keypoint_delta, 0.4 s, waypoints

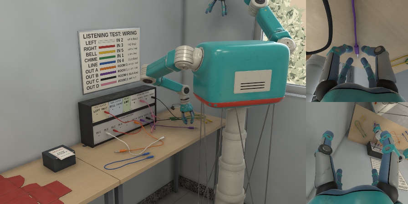R 403 -3 1953, -13 98 12, -91 -7 -40, 126, tips 0 -73 123, 72 0 123, 0 72 123, -72 0 123. L 229 673 1799, 19 98 -2, -58 13 81, 32, tips 0 23 123, 22 0 123, 0 -23 123, -23 0 123. Base. Camera 1485, 0 29 96, 100 1 0

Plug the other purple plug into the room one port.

R500500500 L502539494493500506507499506t500500500i500500500m500500500r499500500 B500500500
